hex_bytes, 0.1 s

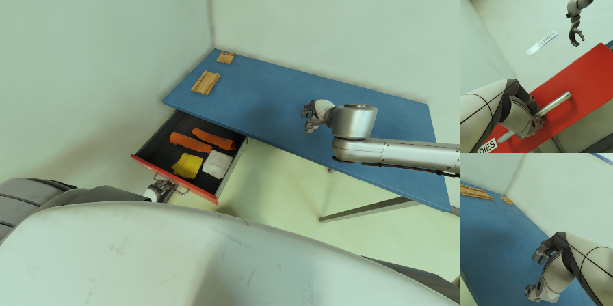R 302 463 406, 2 98 21, 11 -21 97, 50, tips 13 18 134, 25 84 135, 6 84 135, -11 85 131. L -270 686 219, 35 62 70, -27 78 -56, 0, tips 17 -43 133, 24 -52 134, 7 -51 132, -11 -52 132. Base. Head 14 60. Camera 728, 0 87 50, 100 0 0

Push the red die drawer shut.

8008008008008008008308008008008008008008008008008008008008027E782A800800800FFF80080080080080080080080080080082F7E2800800800800800
